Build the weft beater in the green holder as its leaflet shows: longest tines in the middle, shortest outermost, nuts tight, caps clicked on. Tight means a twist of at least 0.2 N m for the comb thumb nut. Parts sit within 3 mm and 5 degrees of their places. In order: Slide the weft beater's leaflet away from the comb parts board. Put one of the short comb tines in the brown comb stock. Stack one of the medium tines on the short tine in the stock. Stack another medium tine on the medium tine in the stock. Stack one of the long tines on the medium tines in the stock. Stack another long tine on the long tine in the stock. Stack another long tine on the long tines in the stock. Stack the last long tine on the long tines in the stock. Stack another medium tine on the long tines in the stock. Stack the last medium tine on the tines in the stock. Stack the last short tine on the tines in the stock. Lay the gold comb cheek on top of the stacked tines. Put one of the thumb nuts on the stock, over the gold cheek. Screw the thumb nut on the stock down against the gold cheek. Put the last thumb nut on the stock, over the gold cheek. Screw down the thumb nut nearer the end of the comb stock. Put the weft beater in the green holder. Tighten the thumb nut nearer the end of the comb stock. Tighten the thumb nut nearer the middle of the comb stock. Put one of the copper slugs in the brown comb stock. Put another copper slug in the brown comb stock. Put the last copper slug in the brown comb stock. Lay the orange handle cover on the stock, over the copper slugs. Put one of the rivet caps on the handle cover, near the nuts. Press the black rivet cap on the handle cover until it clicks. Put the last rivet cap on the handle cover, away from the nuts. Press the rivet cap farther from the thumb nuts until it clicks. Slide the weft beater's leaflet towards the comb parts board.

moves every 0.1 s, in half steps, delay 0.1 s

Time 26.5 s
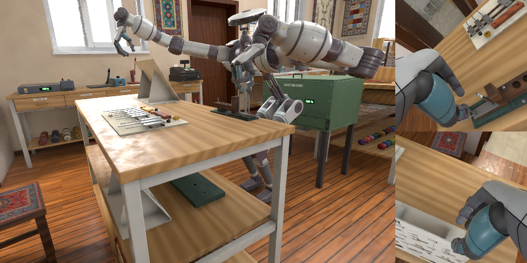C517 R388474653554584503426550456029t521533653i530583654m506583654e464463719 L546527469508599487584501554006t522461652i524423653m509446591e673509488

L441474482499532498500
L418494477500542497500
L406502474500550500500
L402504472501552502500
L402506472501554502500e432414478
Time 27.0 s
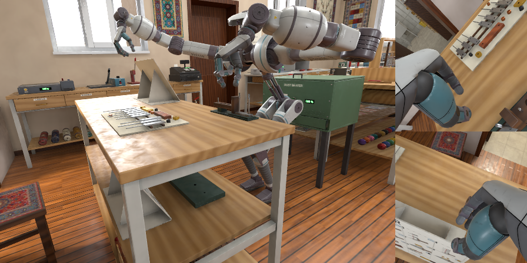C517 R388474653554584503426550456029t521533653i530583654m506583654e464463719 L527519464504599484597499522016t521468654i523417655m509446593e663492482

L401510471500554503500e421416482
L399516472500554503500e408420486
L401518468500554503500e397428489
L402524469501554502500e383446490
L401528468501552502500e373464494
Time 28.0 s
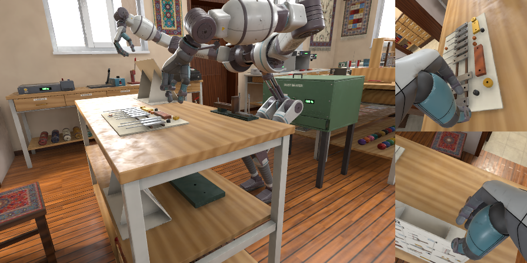C517 R388474653554584503426550456029t521533653i530583654m506583654e464464719 L476530449490599488575500433016t521467654i523417655m509446593e604466478

L420530475498542501500
L437526480497534500500e359556546
L456520484497524500500
L475514489497514500500
L489502493
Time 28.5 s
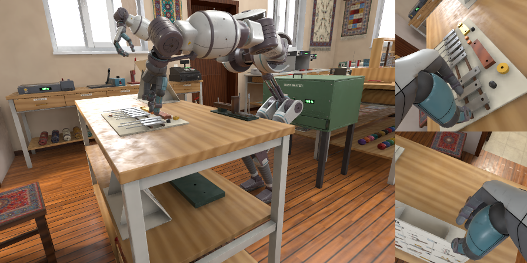C517 R388475653554584503426550456029t521533653i530583654m506583654e464464719 L458537445486599493550501413016t521467654i523417655m509446593e566479488

hold
hold
hold
L499514498
L500528497
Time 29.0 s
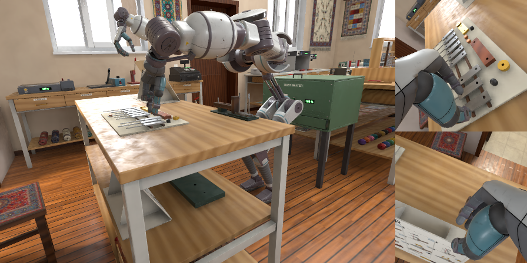C517 R388474653554584503426550456029t521533653i530583654m506583654e464464718 L458537444486599492549500413016t521467654i523417655m509446593e562480490

L502536499
L502532499
L500526500
L500520497
L500518497
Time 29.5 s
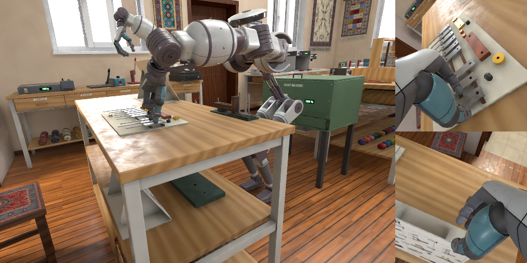C517 R388474653554584503426550456029t521533653i530583654m506583654e464464718 L458545444486599492549500413016t521467654i523417655m509446593e562483490

L503516497
L503516497
L503512495
L502508496
hold
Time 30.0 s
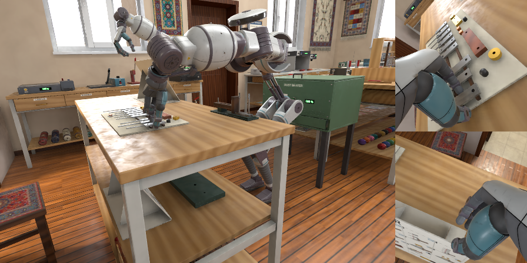C517 R388474653554584503426550456029t521533653i530583654m506583654e464464718 L459549443486599492549500413016t521467654i523416655m509446593e561486490

hold
Lt500495500i501503500
Lt500493500i501505500
Lt500493500
Li501506500
Lt500498499i500503499
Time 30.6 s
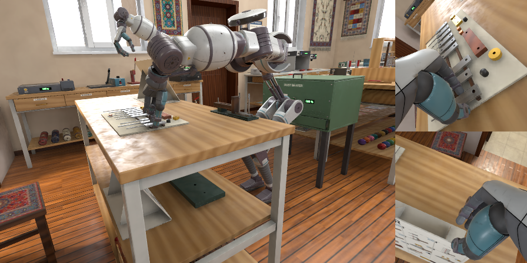C517 R388474653554584503426550456029t521533653i530583654m506583654e464464719 L459549443486599492549500413008t522461654i523419655m509446593e561486490

Lt500493498i501508498m500500497
Lt501487496i502513496m500501496
Lt501486496i502514496m500500496
Li502514496m500500496
Lm500500496
Lm500500496
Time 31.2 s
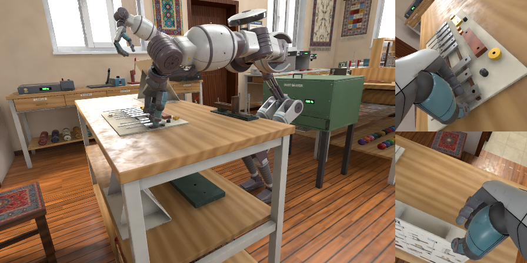C517 R388474653554584503426550456029t521533653i530583654m506583654e464464718 L459549443486599492549500413006t521459653i523420655m509446588e561486490

Lm500500496
hold
L499494498m500500496
L499480498
L506460501499496498500t502489497i502512497m500499497
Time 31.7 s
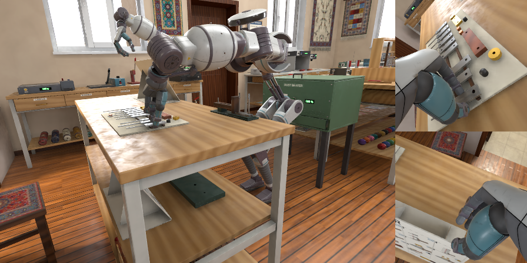C517 R388474653554584503426550456029t521533653i530583654m506583654e464464718 L459549443486599492549500413006t521459653i523421655m509446582e561486490

L519446508500490500500t501493498i501507498
L539442512500480500500t501494498m500499499
L557450515500472500500t501492498i501508498
L568456519501464502500t501490498i501510498
L580458525501458502500t501489497i501511497
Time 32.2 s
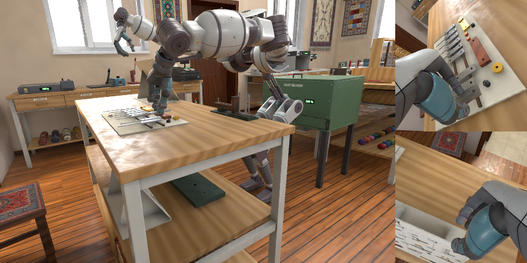C517 R388474653554584503426550456029t521533653i530583654m506583654e464464718 L465537445488599489560498420007t521460653i523420655m509444579e579476483

L591454529501452502500t501488497i502513497
L596454532501450502500t501487496i502514496
L599460532501448502500
L596468532501448502500t502487496
L595476530501448502500
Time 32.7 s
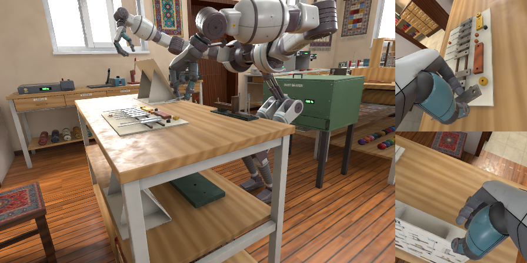C517 R388474653555584503426550456029t521533653i530583654m506583654e464464718 L486527451492599485585499448007t521460653i523421655m509444579e620468476

L594480532503450500500
L595484530503450500500
L595488530502448499500
L595492528502448499500
L595496528502448499500
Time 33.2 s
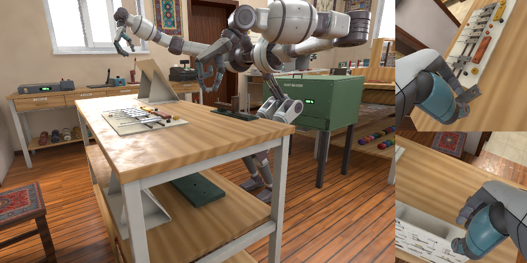C517 R388474653554584503426550456029t521533653i530583654m506583654e464464718 L513522459499599483600500496007t521460653i523421655m509444579e651479479

L595498528500448497500
L593496527500448497500
L588496525500450497500e549558522
L578506522500458497500
L562518516500468497500
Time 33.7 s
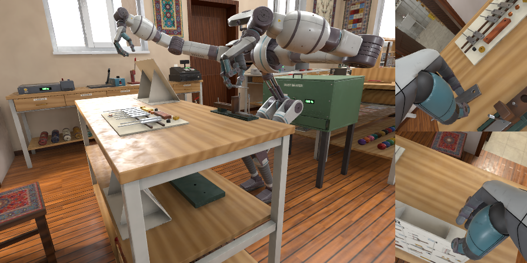C517 R388474653554584503426550456029t521533653i530583654m506583654e464464718 L537521467505599485591501541007t522460653i523421655m509444579e669499485

L536524509500480497500
L517524504
L504516502
L500506500500500497500
hold
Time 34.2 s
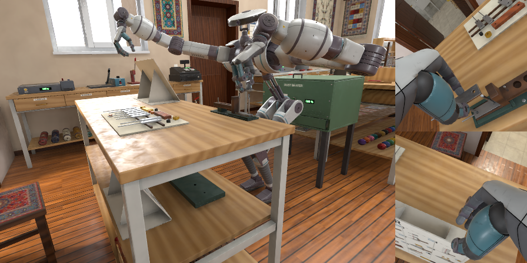C517 R388474653554584503426550456029t521533653i530583654m506583654e464464718 L547525469508599486584501555007t522460653i523421655m509444579e674506488

hold
hold
L500504500
L500510500
L500512500
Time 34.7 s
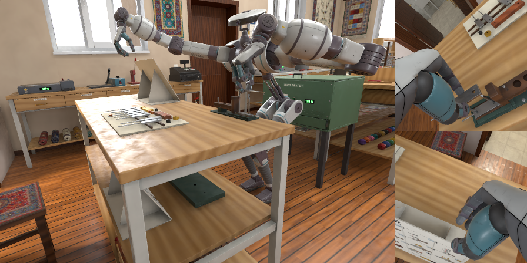C517 R388474653554584503426550456029t521533653i530583654m506583654e464464718 L546526469509599486584500555007t522460653i523421655m509444579e674505488

L500512500
L500510500
L500512500
L500512500
L500512500
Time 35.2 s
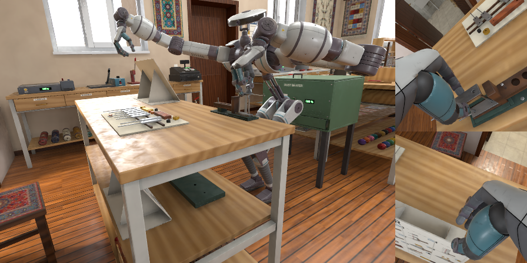C517 R388474653554584503426550456029t521533653i530583654m506583654e464464718 L546529469509599486584500555007t522460653i523421655m509444579e675506488

L500510500
L500510500
L500510500
L500512500
L500512500
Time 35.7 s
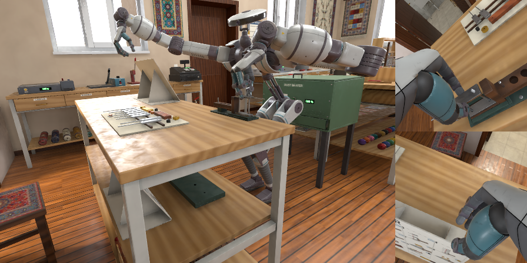C517 R388474653554584503426550456029t521533653i530583654m506583654e464464718 L546532469509599486584500555007t522460653i523421655m509444579e675507489

L500510500
hold
L500498500
L500494500
hold
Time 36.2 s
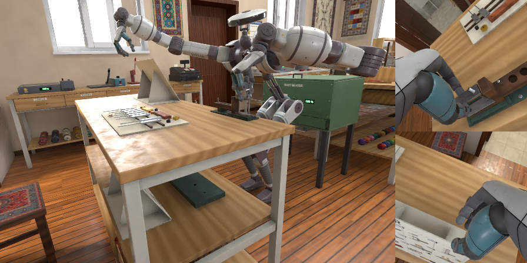C517 R388474653554584503426550456029t521533653i530583654m506583654e464464718 L546533469509599486584500555007t522460653i523421655m509444579e675507489

hold
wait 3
L498500501500502500500
hold
L500502500
L500506500
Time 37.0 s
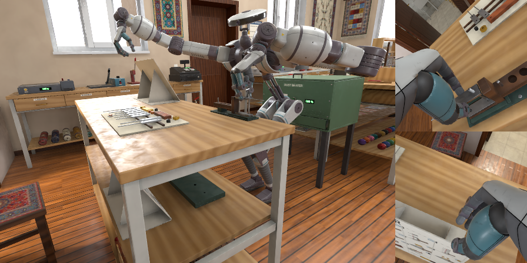C517 R388474653554584503426550456029t521533653i530583654m506583654e464464718 L546533469509599486584500554007t522460653i523421655m509444579e675507489

L501508502
L501508502
hold
hold
hold
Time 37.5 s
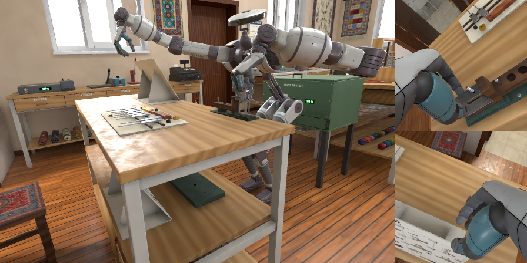C517 R388474653554584503426550456029t521533653i530583654m506583654e464464718 L546535469509599486584500554007t522460653i523421655m509444579e676508489

L500512500
L500524500
L500534500
L500536500
L498538501
L500534500
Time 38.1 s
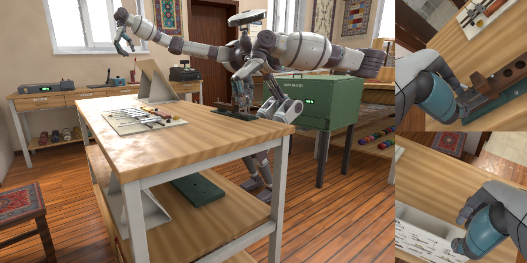C517 R388474653554584503426550456029t521533653i530583654m506583654e464464718 L546541469509599486584500554007t522460653i523421655m509444579e677509490

L500526500
L500516500
L500506500
hold
hold
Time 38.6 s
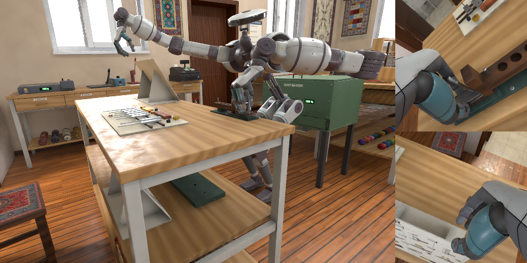C517 R388474653554584503426550456029t521533653i530583654m506583654e464464718 L546547469509599486584500554007t522460653i523421655m509444579e678511491

L500500500t501490497i501510497
Lt500497499i500504499
Lt500501500i500499500
hold
Li500499500
Lt500501500i500499500
Lt500503500i499497500
Lt500507500i499496500m500501504
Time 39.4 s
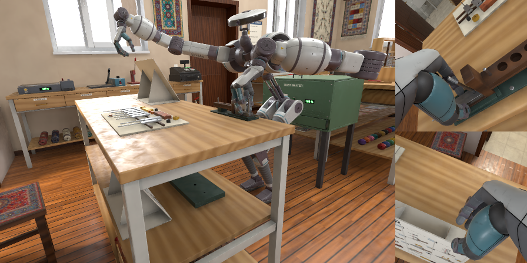C517 R388474653554584503426550456029t521533653i530583654m506583654e464464718 L546547469509599486584500554010t521462653i523418655m509444579e678511491

Lm500500507
Li500499500m500500507
Lt500501500i500501500m500499505
Lm500500503
Lm500500503
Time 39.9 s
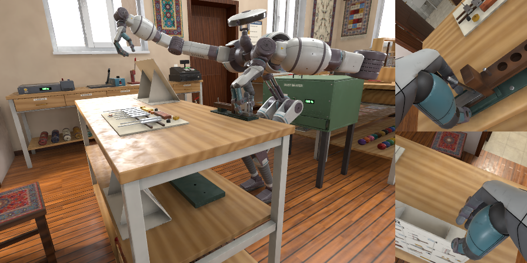C517 R388474653554584503426550456029t521533653i530583654m506583654e464464718 L546547469509599486584500554018t521468653i523415655m509445587e678511491

hold
Lm500500503
L500496500t500499500i500501500m500501504
L500482500m500500502
L500460500m500500502
L500432500
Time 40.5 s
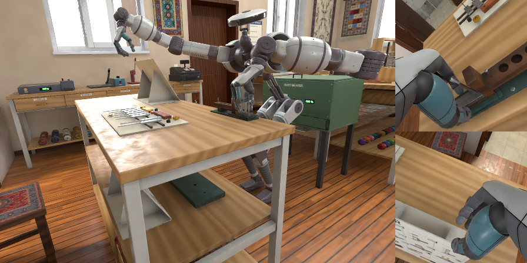C517 R388474653554584503426550456029t521533653i530583654m506583654e464464718 L546546469509599486584500554016t521468653i523416655m509446592e678510491

L498410501
L497402500
L494410499502502499500
L478434502502510499500
L457460504499518498500
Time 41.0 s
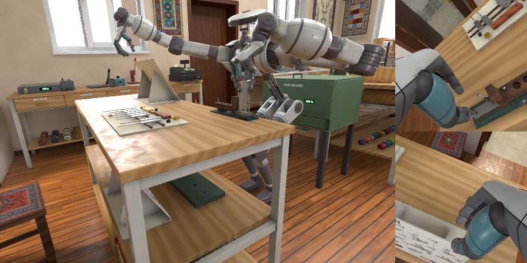C517 R388474653554584503426550456029t521533653i530583654m506583654e464464718 L546525469509599486584500553016t521467653i523416655m509445593e673506488

L434482508500528500500
L418496511500534500500
L411504511500538500500
L410504510501540502500
L410504510501540502500
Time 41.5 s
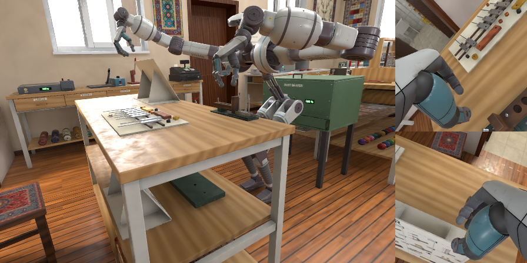C517 R388474653554584503426550456029t521533653i530583654m506583654e464464718 L527520472506598484596499527016t521467653i523417655m509445593e662490482

L410506510501540502500e435438484
L408508511500540503500
L408510511503540503500
L408510511501540502500
L410512510501538502500
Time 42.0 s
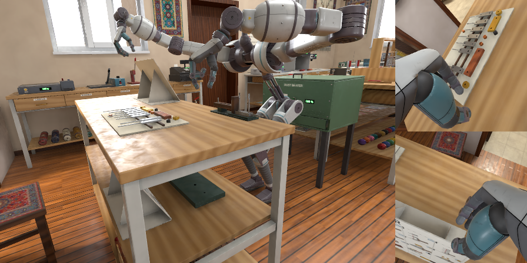C517 R388474653554584503426550456029t521533653i530583654m506583654e464464718 L503521474500599484600499492016t521467653i523417655m509445593e644473478

L410514510500538503500
L408516508500540503500
L408520508501540502500
L410522510501540502500e395502501
L410524510501538502500
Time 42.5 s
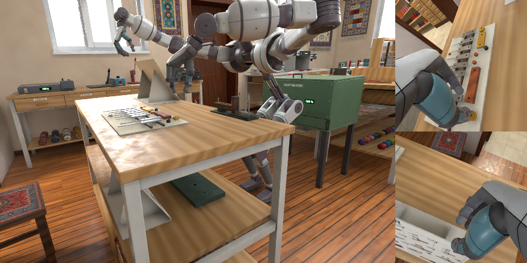C517 R388474653554584503426550456029t521533653i530583654m506583654e464464718 L479525477494599485591499458016t521467653i523417655m509445593e619463478

L410528510501538502500
L408528511500538503500
L408530511498540501500
L410530510498540501500
L411530509500538500500
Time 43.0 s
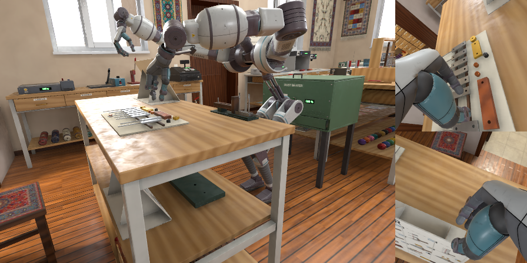C517 R388474653554584503426550456029t521533653i530583654m506583654e464464718 L458531480489599488573500432016t521467653i523417655m509445593e590467481

L421528508500534500500
L431524508498528501500
L451516504498520501500
L471510503498512501500
L487504500
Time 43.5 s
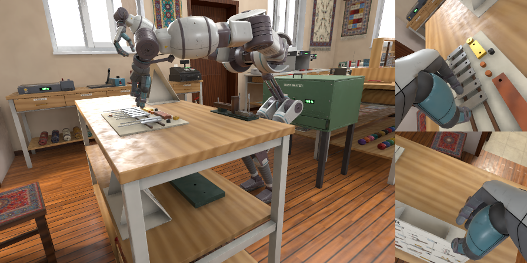C517 R388474653554584503426550456029t521533653i530583654m506583654e464464718 L438537482487599492551500414016t521467653i523417655m509445593e562476491

hold
L500498500500500500500
hold
L500500500
L502504499
L500514497499498498500
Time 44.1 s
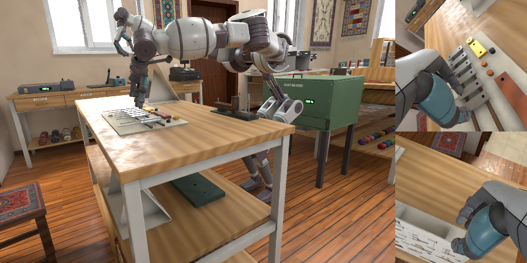C517 R388474653554584503426550456029t521533653i530583654m506583654e464464718 L437538482486599492549500413016t521467653i523417655m509445593e560476492

L501526494497496500500
L499532496498496501500
L500530497
L502524499500498500500
L502518499
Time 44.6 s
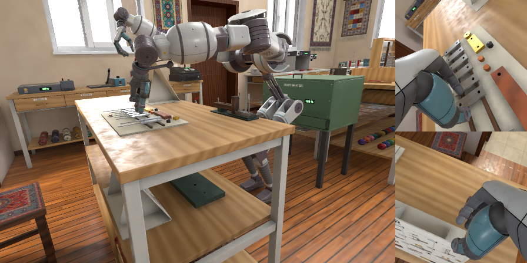C517 R388474653554584503426550456029t521533653i530583654m506583654e464464718 L437544481486599491551499414016t521467653i523417655m509445593e560479491

L502516499
L500516497
L502516496
L505518493
hold
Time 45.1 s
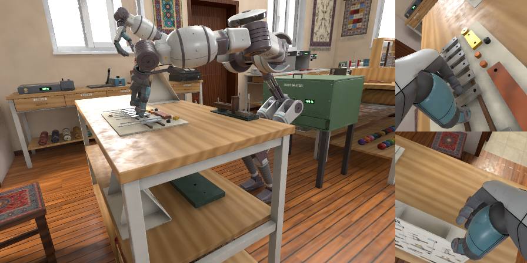C517 R388474653554584503426550456029t521533653i530583654m506583654e464464718 L437547481486599491552499414016t521467653i523416655m509445593e560481491

L500504497
hold
hold
Lt500499500i500503500
Lt500496500i501506500
Lt500496500i501506500
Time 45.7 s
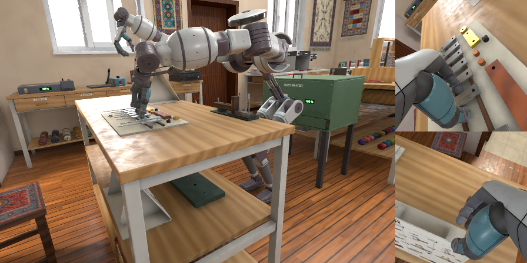C517 R388474653554584503426550456029t521533653i530583654m506583654e464464718 L437549480486599491552500414016t521467653i523416655m509445593e560481491

Lt500496500i501507499
Lt500496500
Li500502500
Lt500497499i501506499m500500499
Lt501492498i502512497m500501496
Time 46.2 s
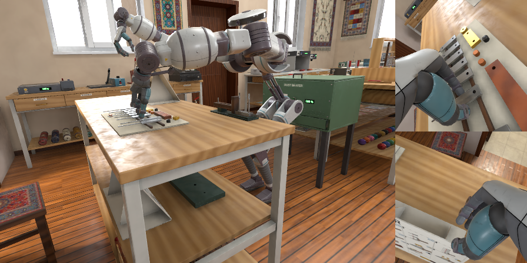C517 R388474653554584503426550456029t521533653i530583654m506583654e464464718 L437549480486599491552500414009t522463653i523421655m509445593e560481491

Lt501488496i502516495
Lm500500496
Lt501486496i502515496m500500496
L502504499i502514496m500500496
Lm500500496
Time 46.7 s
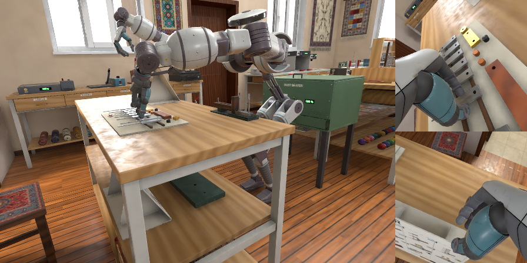C517 R388474653554584503426550456029t521533653i530583654m506583654e464464718 L437549480486599491552500414007t521462653i523423655m509446588e560481491

L502502499m500500496
L500488500
L503470500m500500496
L517450499500494500500
L536444496500484500500
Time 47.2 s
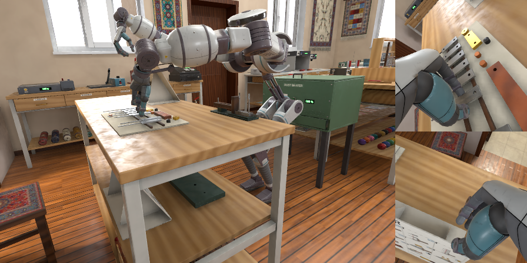C517 R388474653554584503426550456029t521533653i530583654m506583654e464464718 L438545480486599491552499415007t521462653i523423655m509446581e561480491

L562448493500474500500m500499498
L580456493500466500500
L592460492500462500500
L593458490501460502500
L593460490501460502500
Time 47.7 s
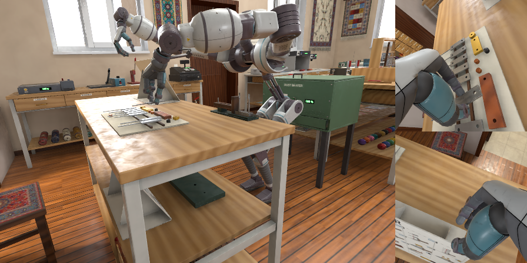C517 R388474653554584503426550456029t521533653i530583654m506583654e464464718 L456533478489599487573499432008t521462653i523423655m509445579e585469482

L593464490502460499500
L595470492502462499500
L593474490502462499500
L593478490500460500500
L592480492500460500500
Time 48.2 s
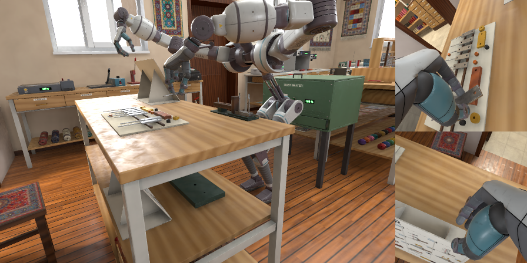C517 R388474653554584503426550456029t521533653i530583654m506583654e464464718 L480525476494599484592499462008t521462653i523423655m509445579e616463478

L592484492502460499500
L593488490500460497500
L593492490500460497500
L593494490499460498500t503486497
L592494489499460498500
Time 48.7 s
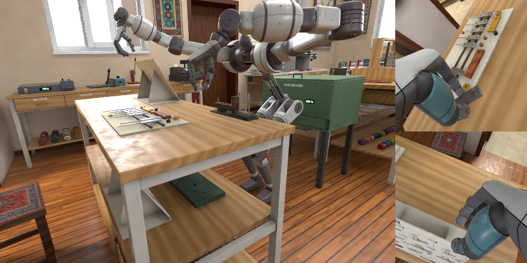C517 R388474653554584503426550456029t521533653i530583654m506583654e464464718 L505522473500599483600500497008t521462653i523423655m509445579e642470478

L592496489500460497500
L592496489500460497500
L593496490500460497500
L595496489499460498500
L592498489500460497500e551566520
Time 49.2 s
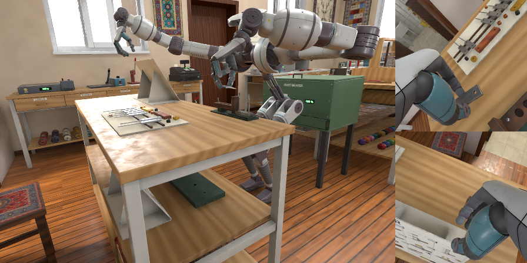C517 R388474653554584503426550456029t521533653i530583654m506583654e464464718 L529521471505599484595500532008t522462653i523423655m509445578e661490482

L582504489500464497500e541554521
L568512491499472496500
L542518494499482496500
L519524498
L504518499500498497500
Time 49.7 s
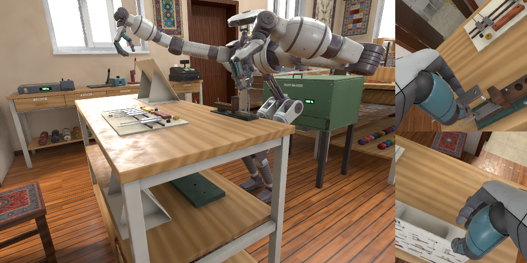C517 R388474653554584503426550456029t521533653i530583654m506583654e464464718 L546524469509599486584500554008t522462653i523423655m509445578e672505487

hold
hold
Lt501487496i502513496
hold
L502502499
L502504499500502500500
